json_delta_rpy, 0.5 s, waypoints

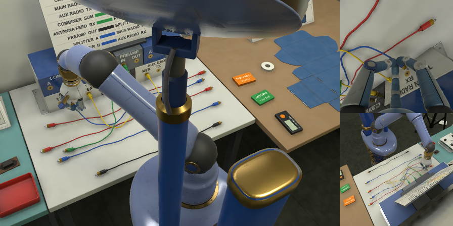R 587 199 59, 14 3 -99, 95 28 15, 4, tips 0 -9 144, 10 3 145, -11 3 145. Base. Camera -390 350 1024, 59 -34 -73, -49 -87 2

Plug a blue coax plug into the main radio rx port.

{"arm": {"position": {"x": 21.9, "y": -2.9, "z": -21.4}, "rotation": {"roll": -0.5, "pitch": 0.2, "yaw": -15.8}, "grip": 0.00, "thumb": {"thumb_x": 0.0, "thumb_y": 6.7, "thumb_z": -3.4}, "index": {"index_x": -14.8, "index_y": -5.9, "index_z": -8.8}, "middle": {"middle_x": 14.5, "middle_y": -5.4, "middle_z": -8.4}}, "base": {"forward": 0.1, "left": 0.0, "turn_left": 0.0}}
